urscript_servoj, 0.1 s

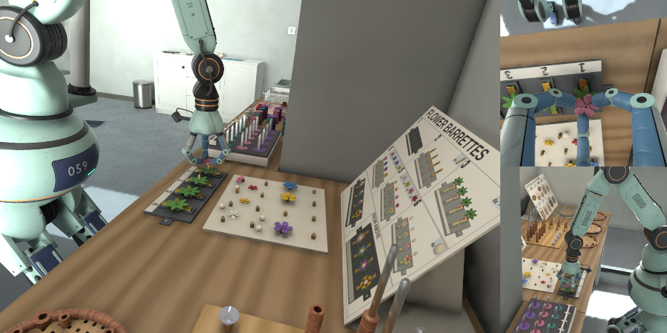R joints -19 28 126 -10 18 -27, 346 128 45, 1 0 -100, 57 82 1, 28, tips 0 -22 132, 20 10 132, -20 10 133. Torso joints 250. Base. Camera 626 -591 383, -19 89 -41, 97 25 8
servoj([-0.3282, 0.4829, 2.1935, -0.1770, 0.3078, -0.4663])
rq_move(205)
set_thumb([0.000, -0.022, 0.132])
set_index([0.020, 0.010, 0.132])
set_middle([-0.020, 0.010, 0.133])
set_torso([0.250])
set_base([0.000, 0.000, 0.0000])

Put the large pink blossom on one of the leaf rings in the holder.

servoj([-0.3238, 0.4950, 2.1878, -0.1775, 0.3017, -0.4703])
rq_move(231)
set_thumb([0.000, -0.020, 0.131])
set_index([0.014, 0.008, 0.129])
set_middle([-0.013, 0.008, 0.130])
